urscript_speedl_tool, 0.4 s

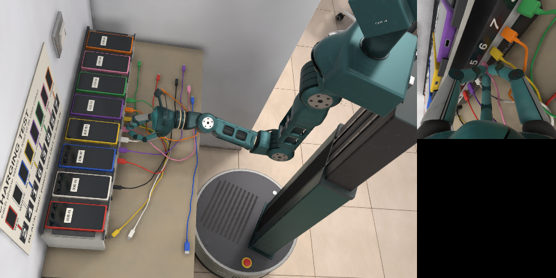R -58 1164 653, -84 54 -2, 54 84 1, 6, tips 0 -10 152, 10 6 152, -11 6 152. Base. Camera 1228, 15 87 47, 99 -17 0

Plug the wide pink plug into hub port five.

speedl(in_tool([-0.002, 0.008, -0.014, 0.00, 0.00, 0.00]), a=5)
rq_move(230)
set_thumb([0.000, -0.012, 0.004])
set_index([0.011, 0.005, 0.002])
set_middle([-0.010, 0.006, 0.001])
set_base([0.000, 0.000, 0.000])
